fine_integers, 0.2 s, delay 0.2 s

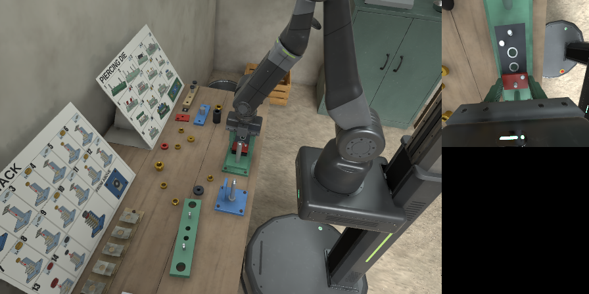R 373 -90 55, 0 1 -100, -100 8 0, 54. Base. Camera 381 665 775, 6 -71 -70, -99 -14 6
37305,-8963,5466,-21260,22982,84,5383,0,0,0

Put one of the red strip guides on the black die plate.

37345,-8974,4867,-21275,23003,94,6384,1,-15,0
